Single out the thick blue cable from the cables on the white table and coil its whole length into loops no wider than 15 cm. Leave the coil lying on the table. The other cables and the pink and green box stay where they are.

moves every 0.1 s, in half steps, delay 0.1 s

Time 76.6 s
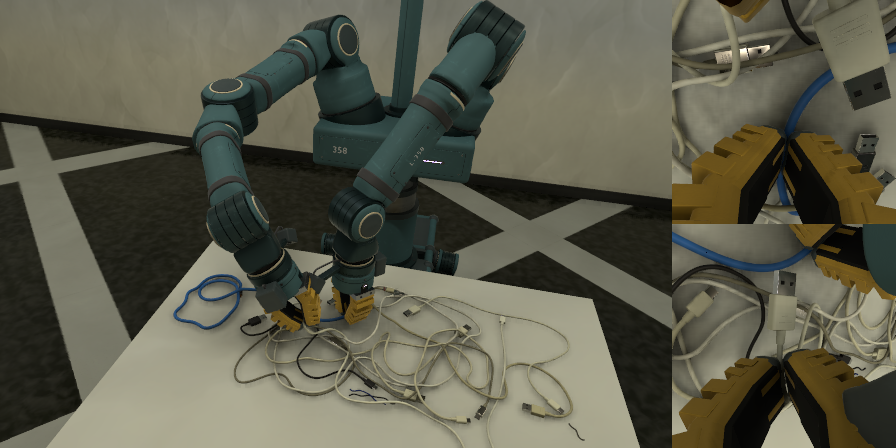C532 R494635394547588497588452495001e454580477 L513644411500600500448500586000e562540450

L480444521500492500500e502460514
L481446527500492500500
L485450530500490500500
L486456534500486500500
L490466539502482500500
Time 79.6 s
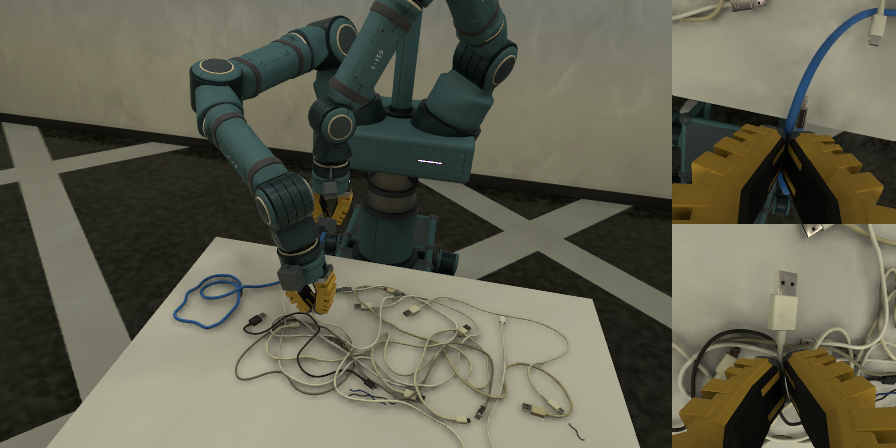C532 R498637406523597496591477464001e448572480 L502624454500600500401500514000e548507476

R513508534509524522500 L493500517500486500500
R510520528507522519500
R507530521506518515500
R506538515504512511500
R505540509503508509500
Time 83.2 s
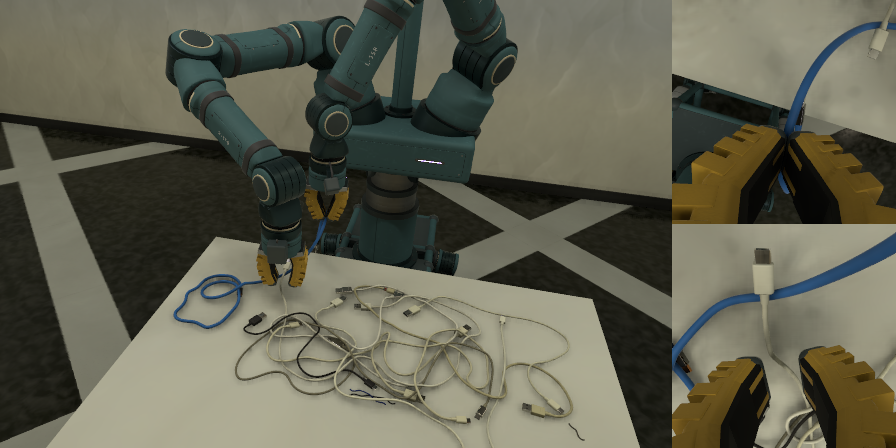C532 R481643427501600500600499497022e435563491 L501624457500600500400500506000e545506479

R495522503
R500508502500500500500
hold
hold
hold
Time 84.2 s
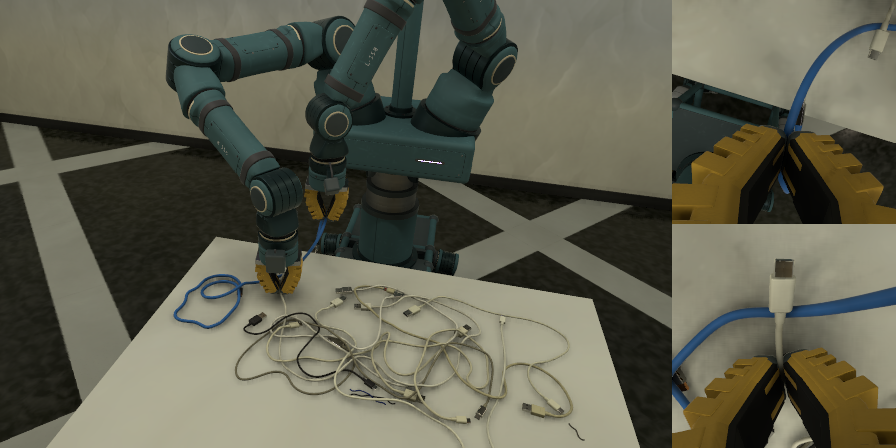C532 R481647428500600500600500499000e435564491 L501624457500600500400500506000e545506479

hold
hold
R504492490500508500500
R509486481500516500500
R518488477500524500500e514504486
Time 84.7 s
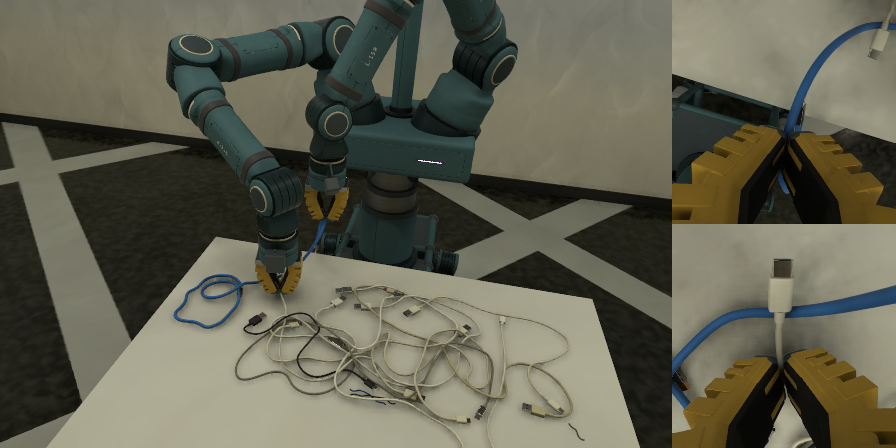C532 R481646427500600500600500497000e435564490 L501624457500600500400500506000e545506479

R522494477500530500500
R522500479500532500500
R523506482500532500500
R520514487500526500500
R513520492500518500500
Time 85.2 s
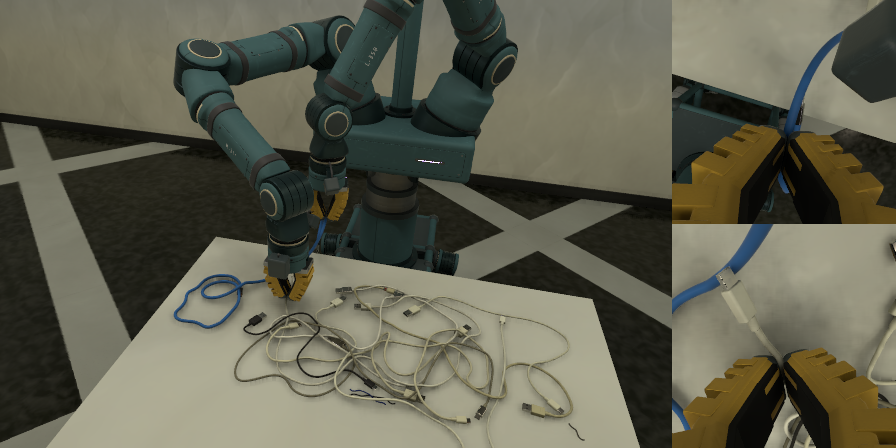C532 R486645421500600500596500471000e440565486 L501624457500600500400500506000e545506479

R507520495500512500500
R504518499500506500514
hold
R500504500
hold
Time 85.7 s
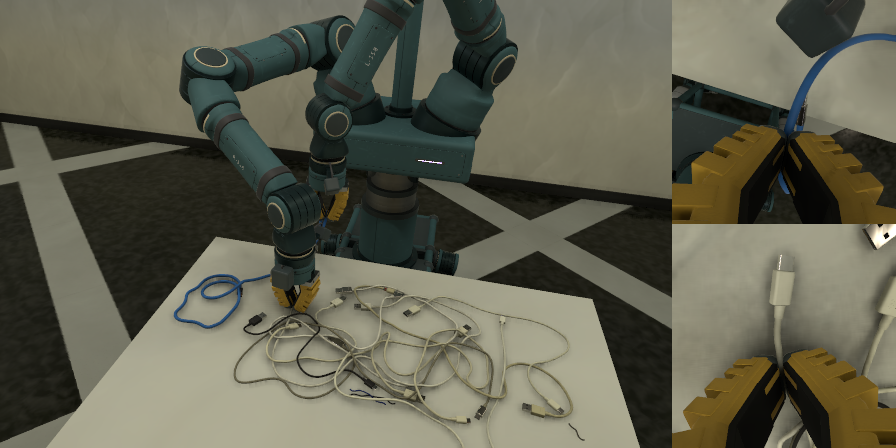C532 R488649420500600500592500461000e443568484 L501624457500600500400500506000e545506479

hold
hold
hold
hold
hold
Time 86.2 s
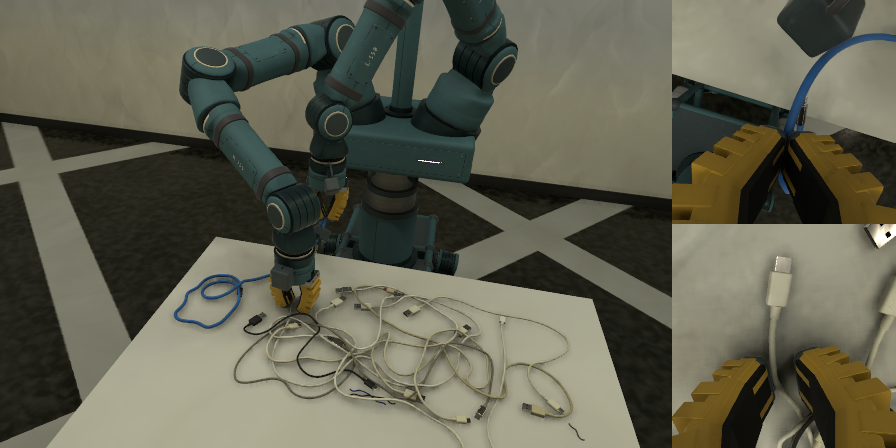C532 R488650420500600500592500461016e443568484 L501624457500600500400500506000e545506479

R500498500500502500500
hold
hold
hold
hold
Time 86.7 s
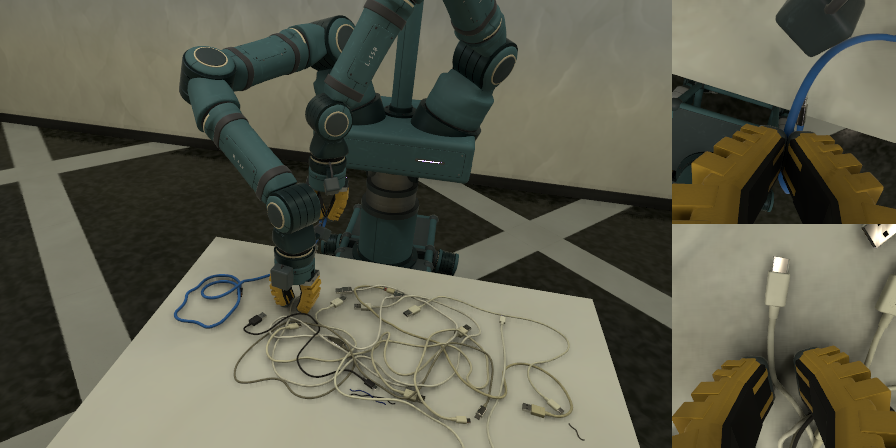C532 R488649420500600500592500460016e443568484 L501624457500600500400500506000e545506479

R498474500500502500500e493492505
R492450499500506500503
R472440499500522500500
R451444500500540500505
R427460500500560500500e469472529
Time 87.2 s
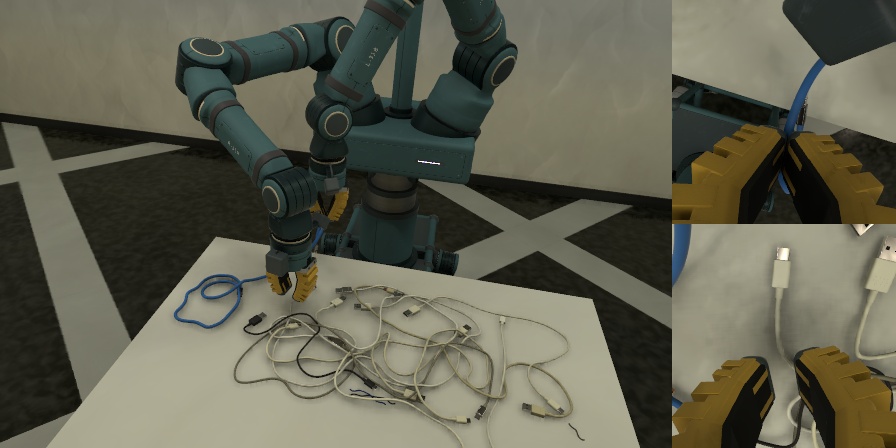C532 R486640420500600500588500453020e440563486 L501624457500600500400500506000e545507479

R411474500500574500500e466482533
R401480498500580500500e466486537
R405482499500578500503e472484532
R403480498500580500500e475486530
R405480501500580500500e477488529
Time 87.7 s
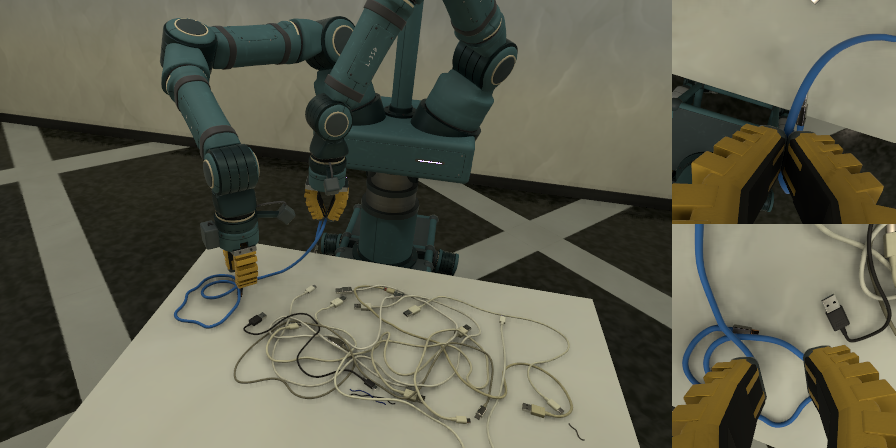C532 R462632420500600500540499408027e432557495 L501624457500600500400500506000e545507479

R407482501500578500500e482488525
R407480499500576500500e487488518
R417482499500568500500e490494514
R429486499500558500503
R447490499500546500500
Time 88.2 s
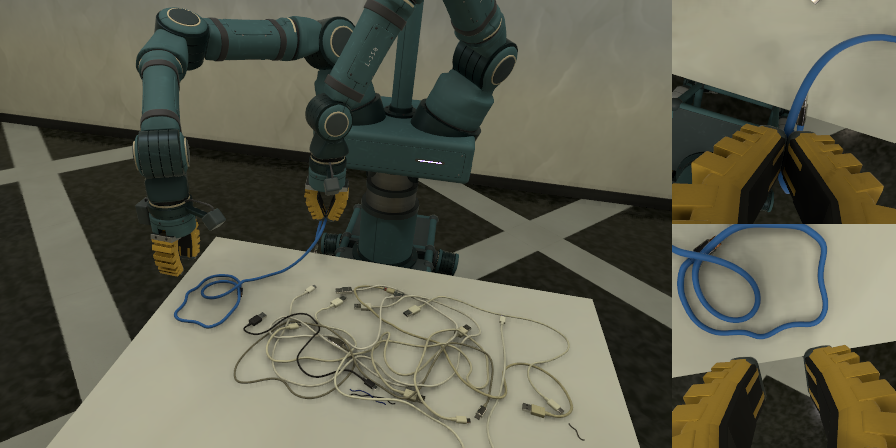C532 R437627420500600499469499405027e427554501 L501624457500600500400500506000e545506479

R460492499502534502500
R478494500500518502500
R494498499500504500500
hold
hold
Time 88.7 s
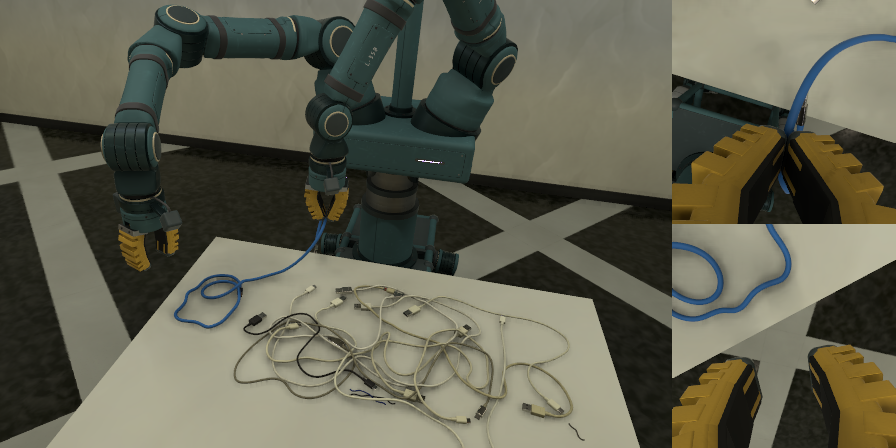C532 R428625420500600500445500416032e427553502 L501624457500600500400500506000e545506479

hold
hold
R500500498500510500500 L494502499500490502500
R501500496500520500500 L488506498499480504500
R499500494500528500500 L482510499499472506500
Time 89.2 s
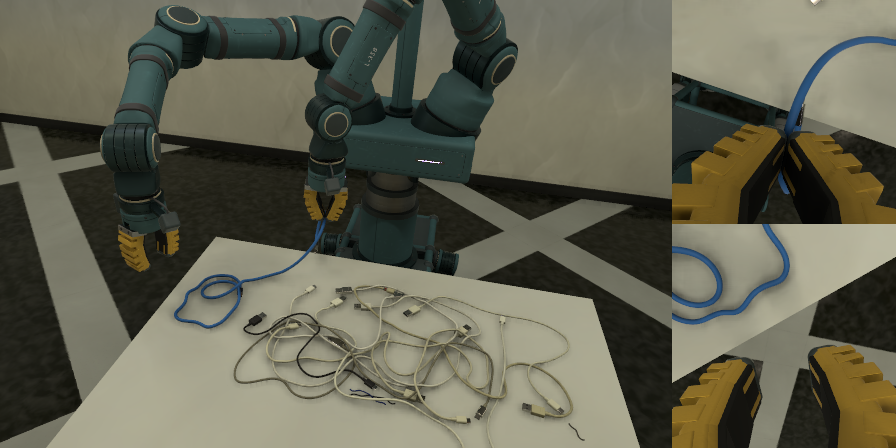C532 R428625420500600500441500419032e427553501 L500624457499600500400499501000e545507479

R499500492500534500500 L480510499499468508500
R501500492500536500500e505502493 L480510499498466510500
R499500492500536500500e503508494 L478510498496466510500
R499500492500538500500 L478512500497464508500
R499500492500536500500 L478512500499466508500
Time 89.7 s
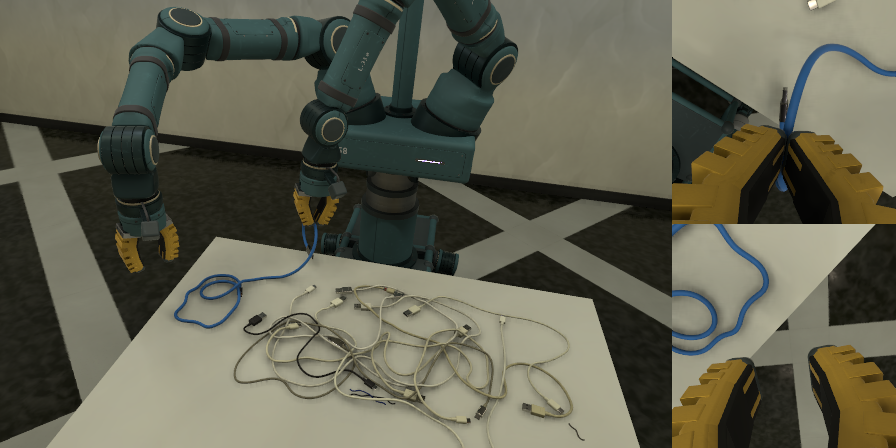C532 R428625418500600500418500442032e428554499 L495627457492600496405491470000e540508481

R502500490500536500500 L479514503496464510500
R502500490500536500500 L479516507494464509500
R499500492500536500500 L479518515492466509500
R497500493500534500500 L481518515492470509500
R501500496500520500500 L490512511495482505500e484506514
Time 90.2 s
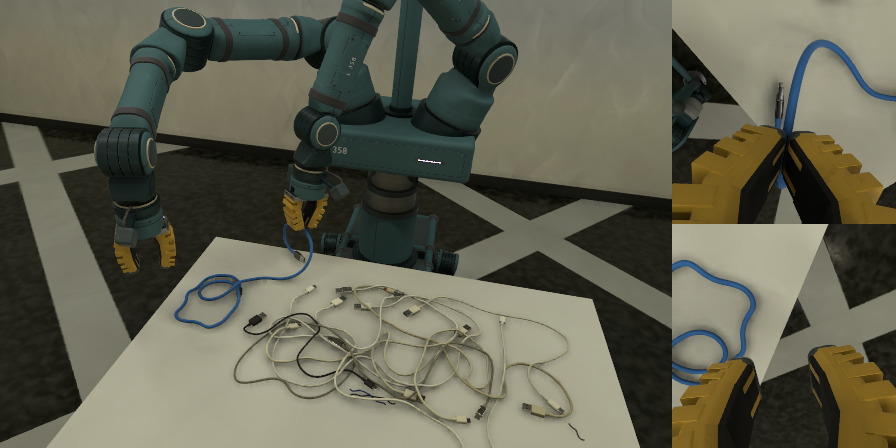C532 R427625415500600500404500473032e430554497 L489632459486598488421482442000e531510488

Le505502493
L500500500500498502500
R500500500500500500500 Le513500484
hold
Le515502480
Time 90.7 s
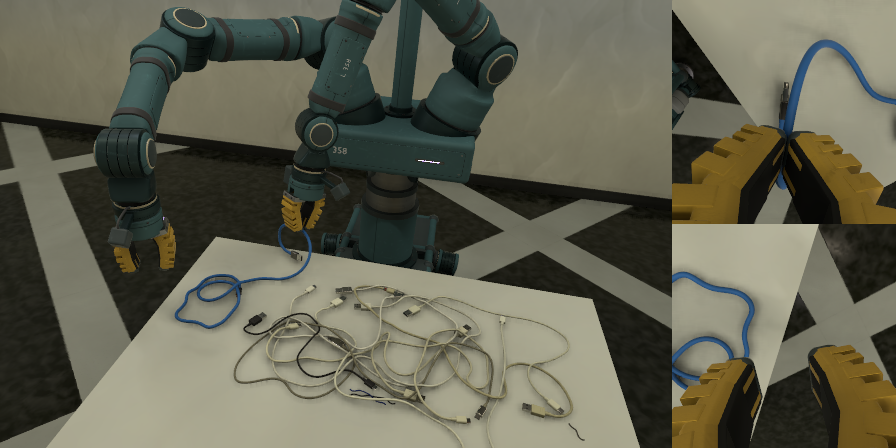C532 R428625415500600500402500479032e431553496 L488633460485598486425479437000e531511488

R500500500500502500500
R498500498500512500500 L495508505498490502500e489504508
R499500494500526500500 L485518516495474505500e456508544
R499500492500536500500 L480522521492466509500e438514569
R499500492500536500500 L481522519490466509500e437518575
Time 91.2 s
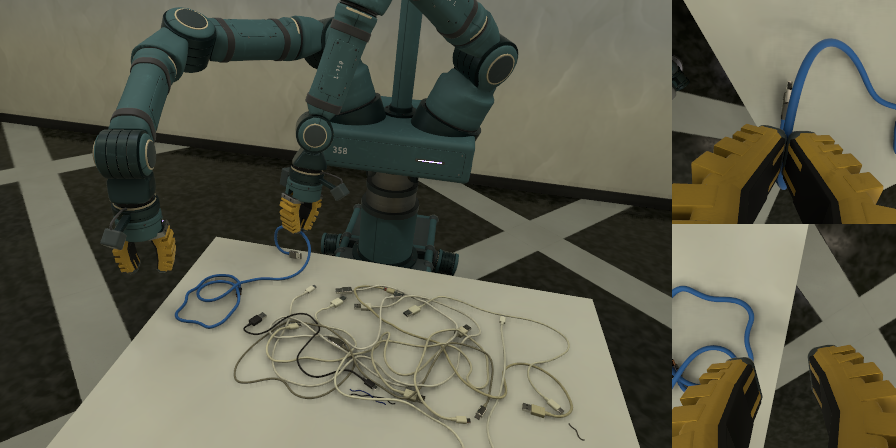C532 R428625414500600500400500493032e432553496 L486635462484597482434476429000e528512490

R502500490500536500500 L477522516491466507500
R502500490500538500500 L470520511491466507500
R499500494500536500500e505502497 L464520508493466505500
R499500492500534500500 L462520508493464503500
R499500492500536500500 L461520506494464501500
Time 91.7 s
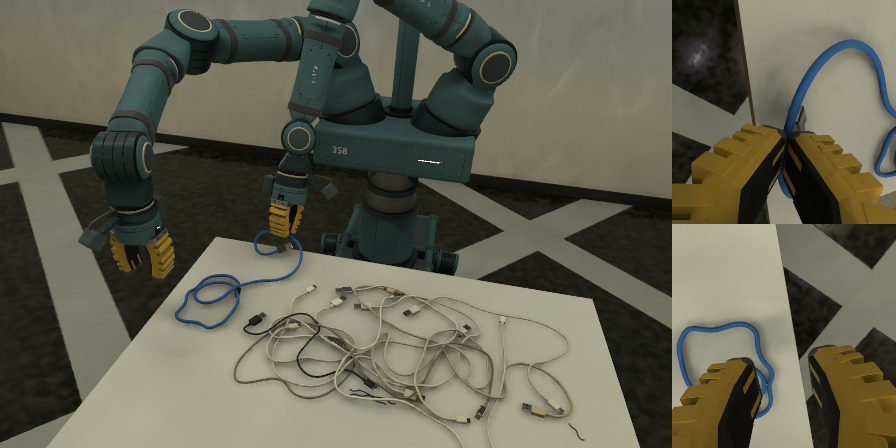C532 R428625412500600500404500527032e434554493 L478641465486594470462467414000e513519508

R499500492500536500500 L461518506494464501500
R499498492500536502500 L460518499496464501500
R499500492500536502500 L456516495498466502500
R500500490500536500500e507506493 L459514491498470502500
R501500492500534500500e505508493 L463512492498474500500
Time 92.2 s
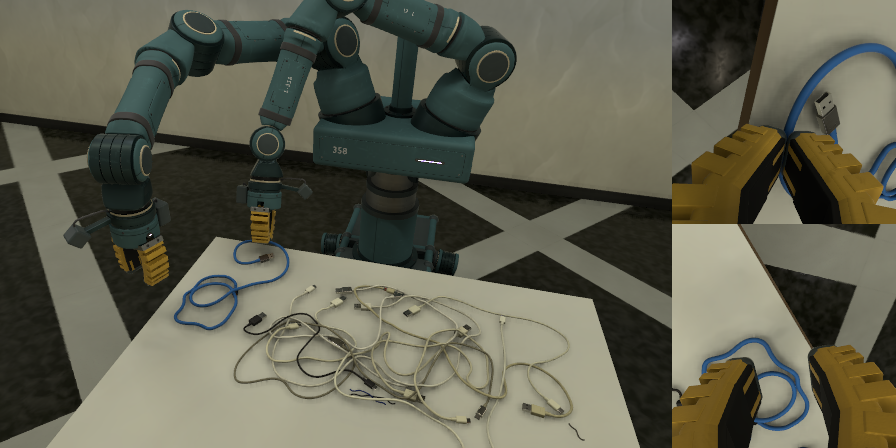C532 R427625409499600500419499559032e436554491 L467646465497593463493463407000e505531518

R501500494500522500500e500514500 L475508494500482500500
R500500498500508500500e493520503
R500502500e490524509
R500500500e491526507
R500502500500502500500e493524505
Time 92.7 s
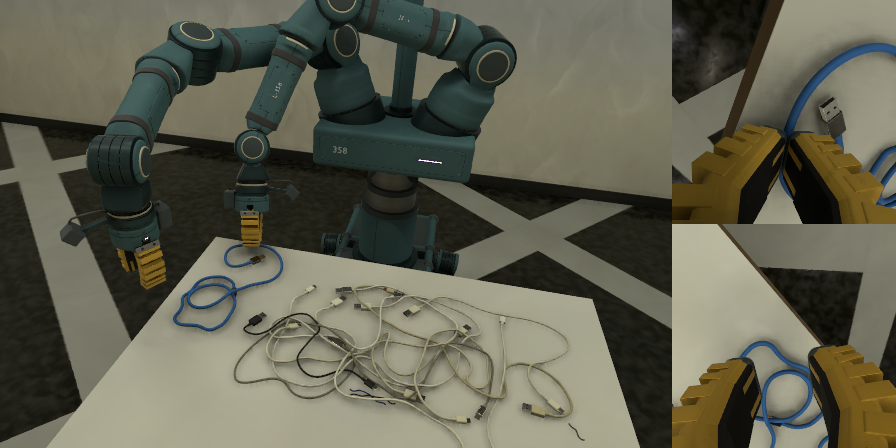C532 R428625409499600500428499569032e435560491 L462647464501593463503463407000e502537519

R498500498500510500500e497516504 L494502499500496500500
R499500496500520500500e502510498 L487504496500492500500
R499500494500522500500 L487504496500492500500
R501500496500518500500 L494502497500494500500e495512507
R500498498500510500500 Le495506507
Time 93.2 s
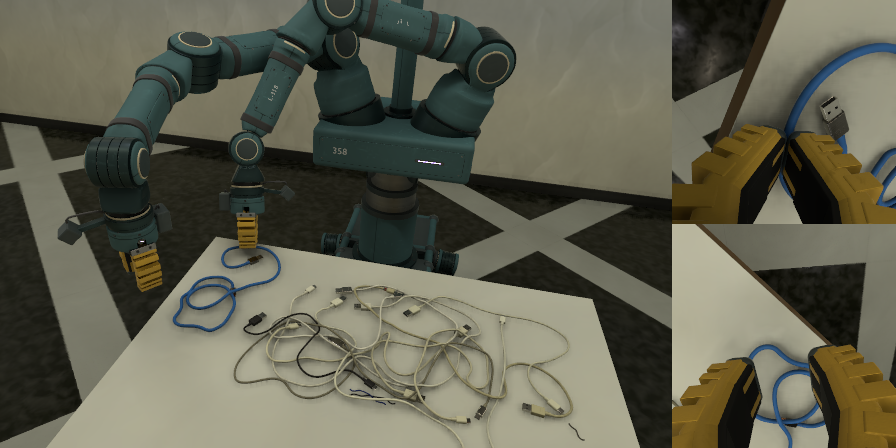C532 R427625408500600500438499578032e435562491 L460648464503593463508463408000e502539519

hold
hold
L498504489500504500500
L497506483500508500515
L498504488e499508494
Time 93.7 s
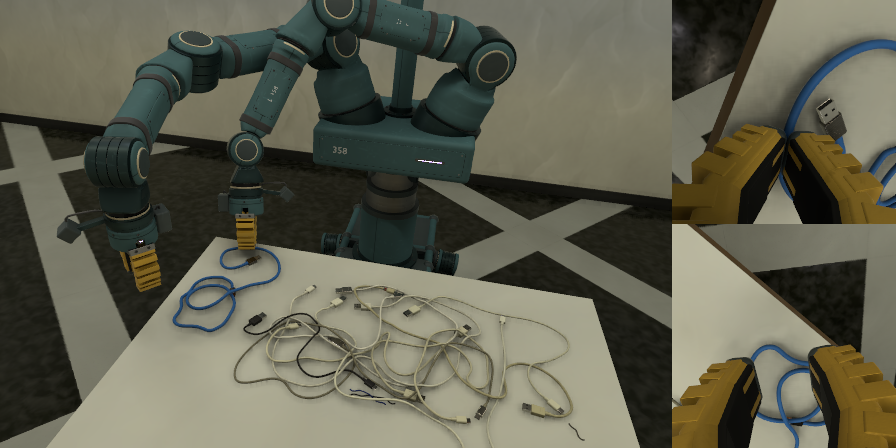C532 R427625407500600500440500580032e436562490 L460648462502593463506463408000e501540519

L499502496
hold
hold
hold
hold
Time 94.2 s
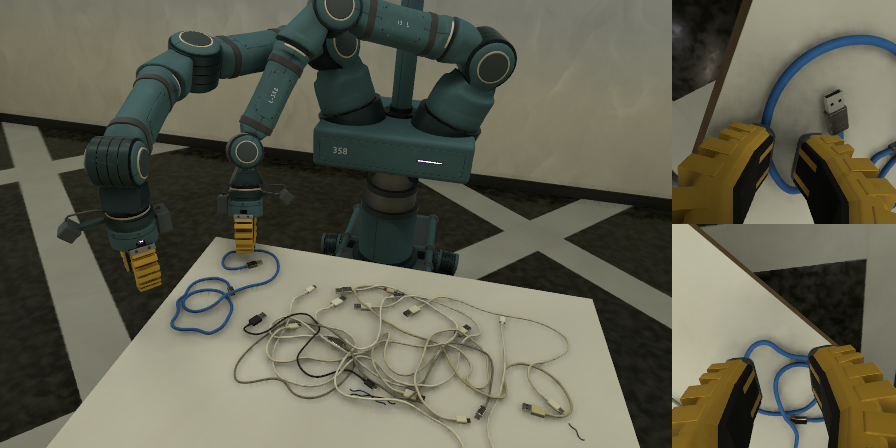C532 R427625407500600500440500580032e436562490 L460648461502593463505463407015e501541518

hold
L499500504
L502478511e501484520
L508452515500504500500e507460530
L523438508503518496500e518438513
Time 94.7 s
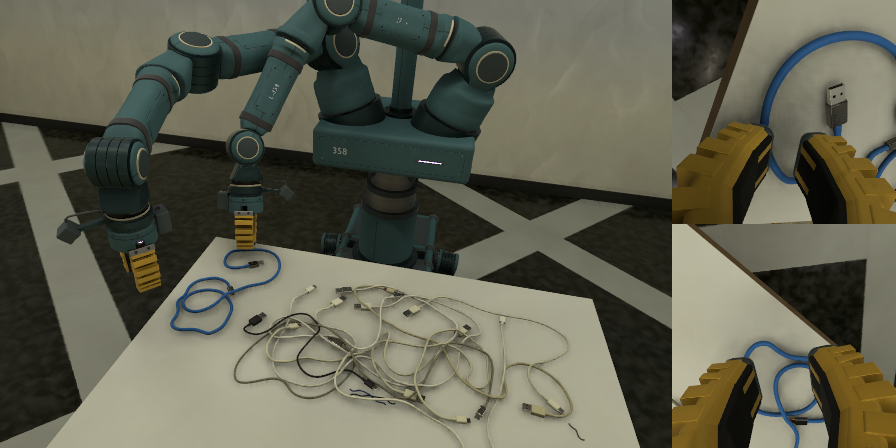C532 R427625407500600500440500580032e436562490 L460645462502593463504463407017e501539520

L544442493507534493500e533424481
L569458475510556489500e551418435
L589472462512574486500
L594478457515580484500
L594480457515582484500
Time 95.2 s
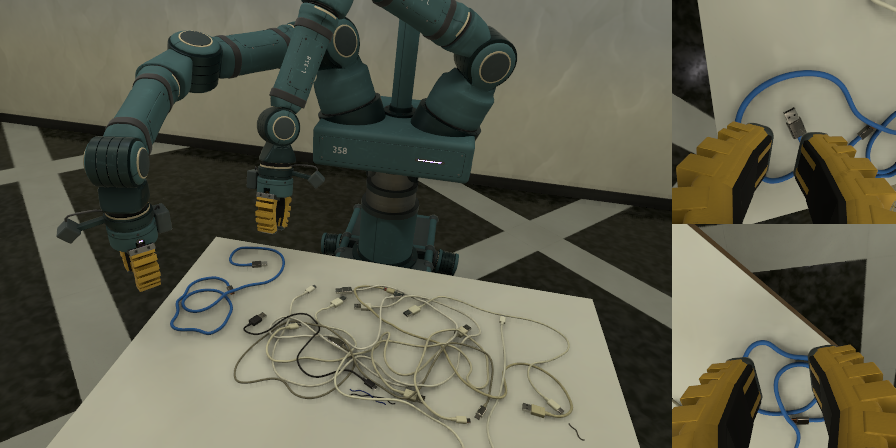C532 R427625407500600500440500580032e436562490 L477632457494596471457472414017e513519509

L597480455515582484500
L594482457515580484500
L594480457515580484500
L590480458514578486500
L583482461512572488500
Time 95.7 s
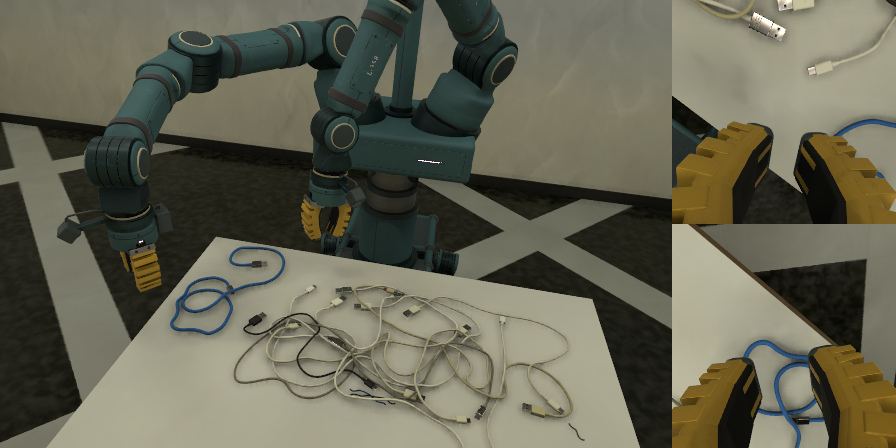C532 R427625407500600500440500580032e436562490 L503627445494599490406491468017e542509479

L570486467510560487500
L555490475508548489500e567508464
L542492480507536493500e551508474
L522496489505518497500
L507498497
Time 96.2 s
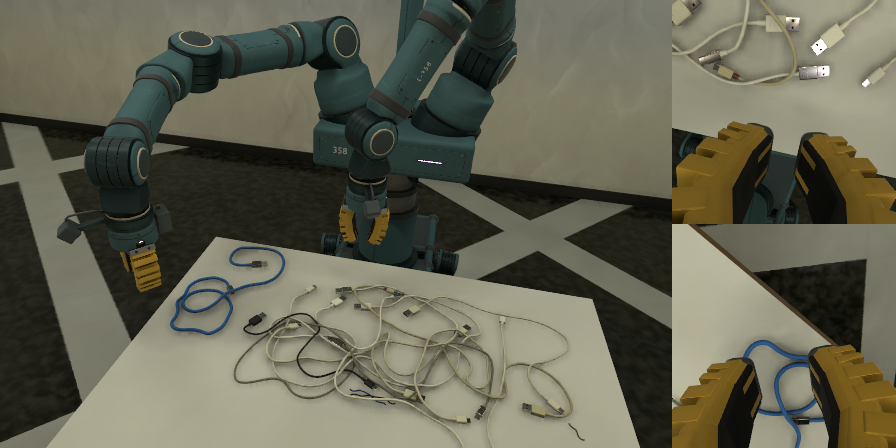C532 R427625407500600500440499580032e436562490 L519624437500600500401500514017e565509466

hold
hold
R517506517500506500500
R534514538500512500500
R546518556500516500500
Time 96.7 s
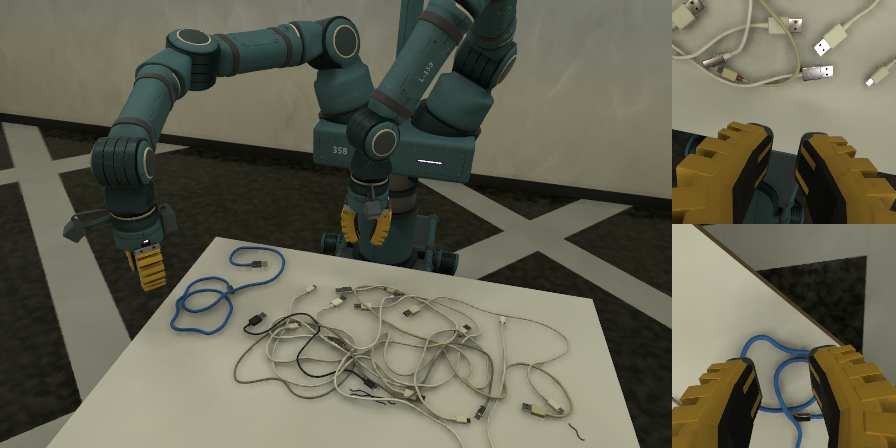C532 R430626410500600500443499582032e434561492 L519624437500600500401500514017e565509466

R554520564500520500500e462482548
R560522567500522500500e467488543
R560522569500522498500e473484538
R561522571500522498500e478484533
R562524569500522500500e483486528
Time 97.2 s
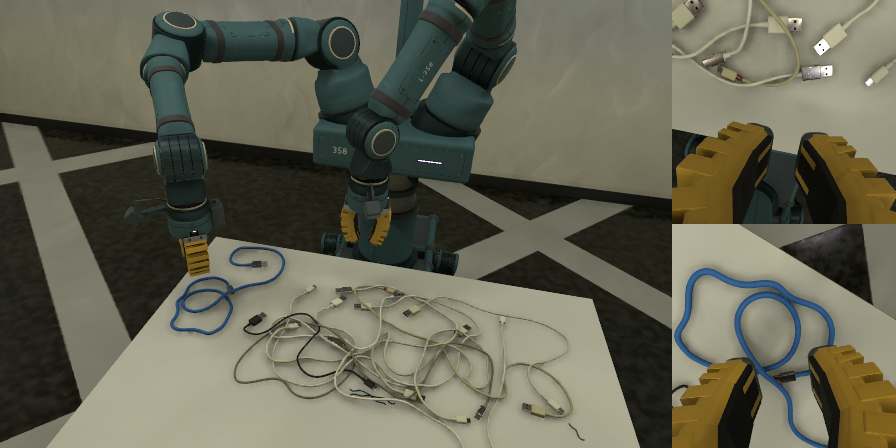C532 R445632428499600500459500591032e425556504 L519624437500600500401500514017e565510466

R560522567500522498500e486486526
R558522566500520498500e489494520
R553520559502518500500
R545516550502516500500
R536512538500514498500
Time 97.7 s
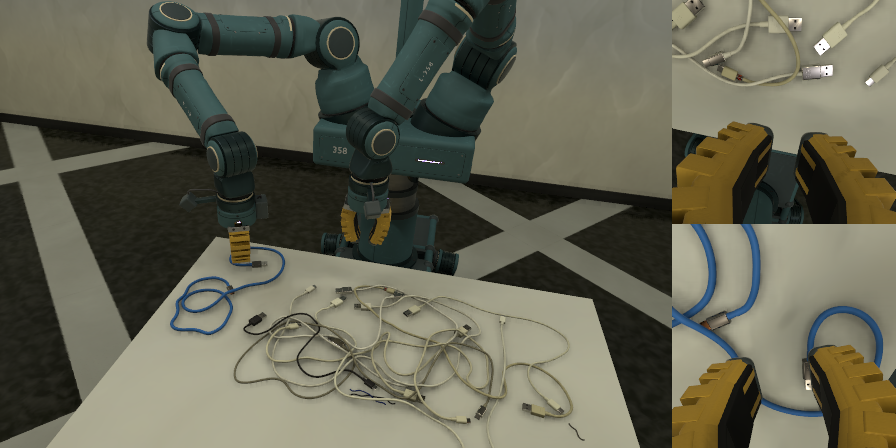C532 R461638445499600500477500597032e422553510 L519624437500600500401500514017e565510466

R524510528500510498500
R514506516
hold
hold
hold
R500516500500502500500
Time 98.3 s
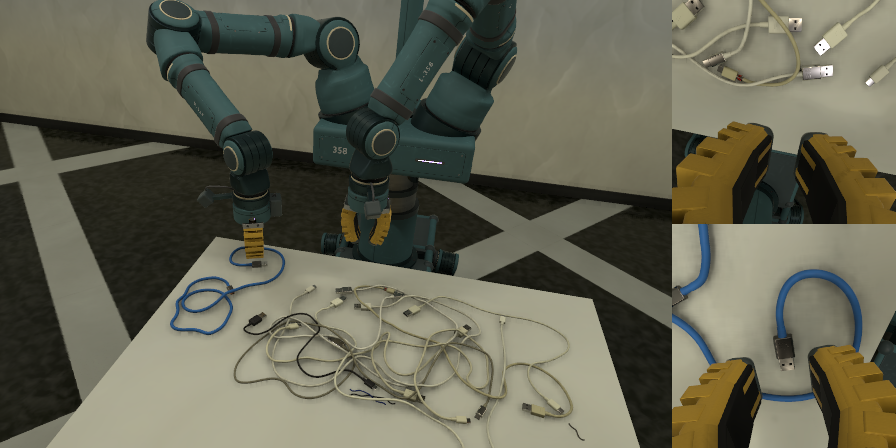C532 R466639450500600500483500599032e421552511 L519624437500600500401500514017e565509466

R500530500500504500495e499526496
R500538500500506500500
R500536502500506500494
R502532502500504500500
R500522500500502500500
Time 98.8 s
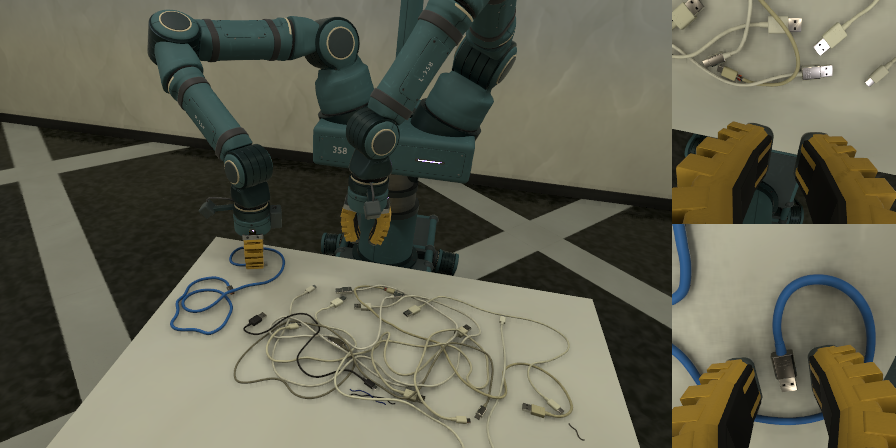C532 R466647450500600501487499599032e421558509 L519624437500600500401500514017e565509466

R500514500500502500478
R500506500
hold
hold
hold
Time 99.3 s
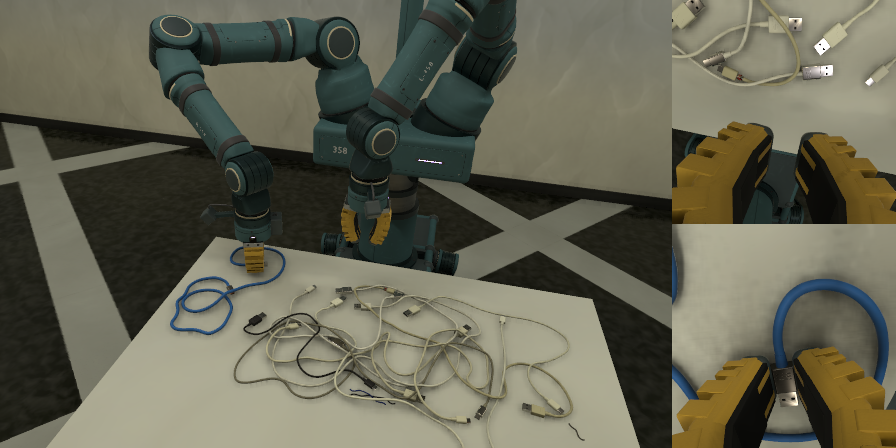C532 R466650450500600500488500599012e421559509 L519623437500600500401500514017e565509466

R491490505500506500500 L487502496498502500500
R483474507500512500500 L473502492496504501500
R474458508500516500500e487470528 L463502492492506501500
R468452511500520500500e486466534 L457500489489508502500
R457460515500526500500e486470538 L451500488491508503500
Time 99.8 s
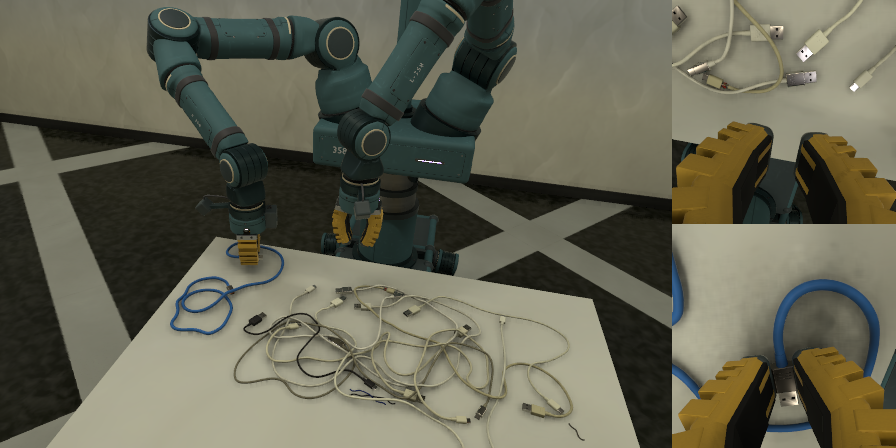C532 R463645451500600500496500600012e420555512 L514624436500600497401500517017e561511466

R449474516500530500500e486476538 L452502486491508503500
R443484517500532500500e485482540 L453502488489508502500
R438490518500534500500e485488542 L453502488489508502500
R438494518500534500500 L451502488491508503500
R436494518500534500500 L454502486491508503500
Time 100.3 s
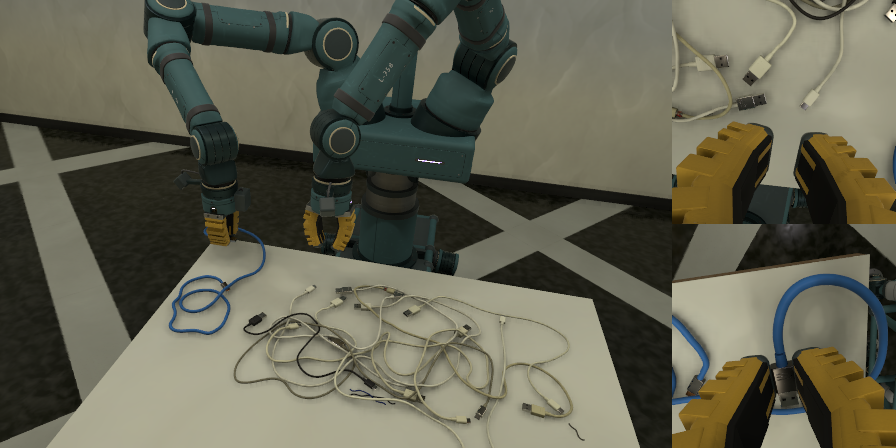C532 R447637457500600500527500596012e415548525 L500624432497599487403500525017e550515468

R438494518502534500500 L459502489491508503500
R440494519502532500500 L465502492491506503500
R447494516500528500500e493492531 L471500491494504501500
R455494513500524500500e494498525 L481502493496504501500
R464496510500520500500e494500521 L488502496
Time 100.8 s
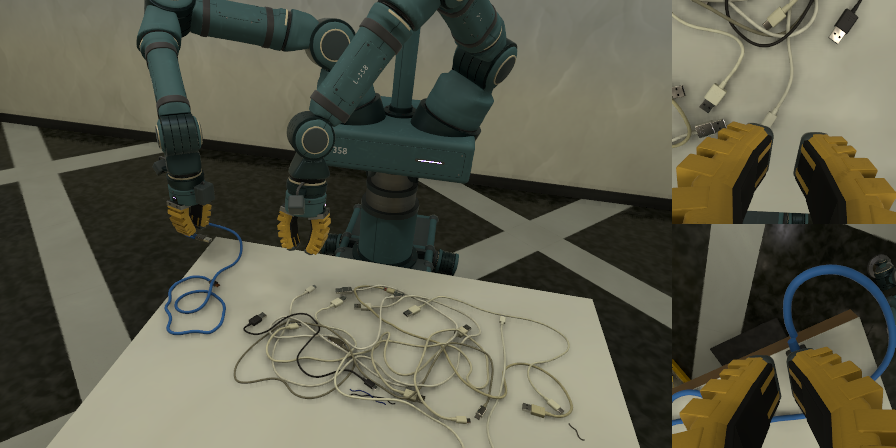C532 R432636461500600501552499585005e414546532 L490625430494598482405500530017e545517469

R472498508500516500500
R487500504
hold
hold
R500500500 L500500500
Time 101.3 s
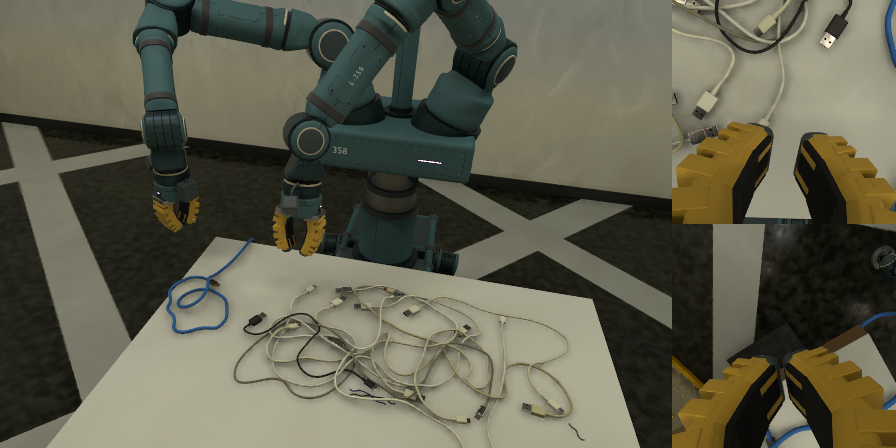C532 R426635463501600501562499579004e413546535 L489625429493598481405500531017e544518469

hold
hold
hold
hold
hold
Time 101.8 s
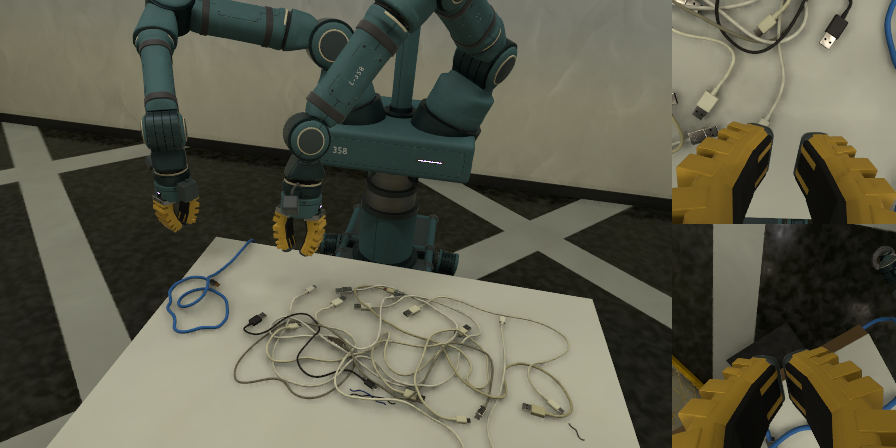C532 R426635463501600501562499579004e413546535 L489625429493598481405500531017e544518469

hold
hold
hold
hold
hold
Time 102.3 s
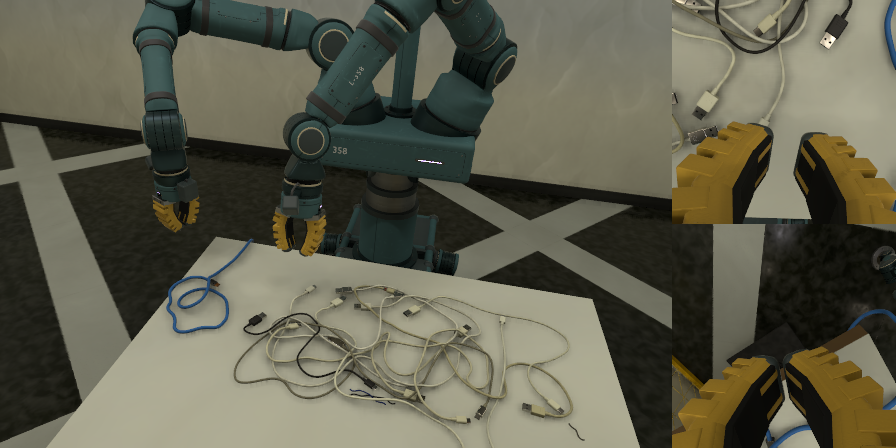C532 R426635463501600501562499579004e413546535 L489625429493598481405500531017e544518469

hold
hold
hold
hold
hold
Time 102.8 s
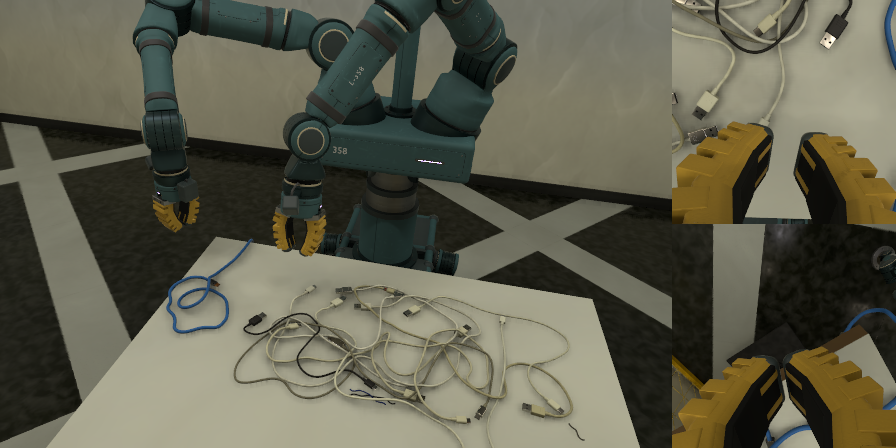C532 R426635463501600501562499579004e413546535 L489625429493598481405500531017e544518469

hold
hold
hold
R495496479500490500503 L485506518502498498500
R489492456500480500505 L468514537506496499500
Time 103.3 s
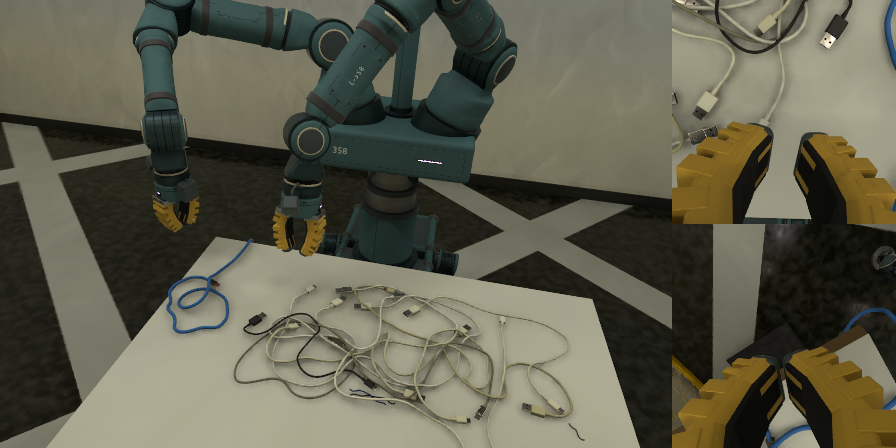C532 R426635463501600501562499579004e413546535 L489625429493598481405500531017e544518469

R482492436500470500500 L453520553511494498500
R480490424500464500505e511530447 L445522562512494498500
R481488420500462500500e513534445 L440522569511494496500
R480488422498462500500e517530444 L442524568511492496500
R480488422498462502500e522526441 L440524569512492498500
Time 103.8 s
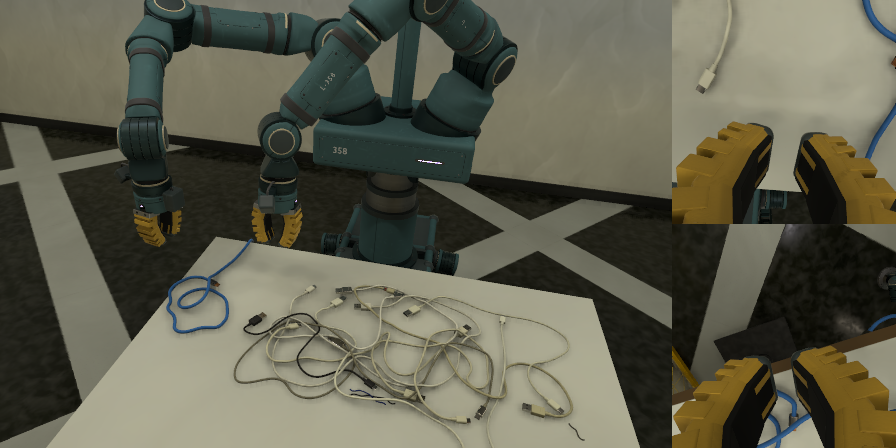C532 R422633445501600501537499593013e416552523 L476630444497599489404500526017e534523473

R480488422500464502503e526528437 L442526568512492498500
R482488426500466502500e528530440 L447528562511494498500
R484492437498470500500e529524448 L454538555509494497500
R488494451498476500500e525516458 L470550536506496499500
R492494464500482502500e522510465 L483558519504496501500
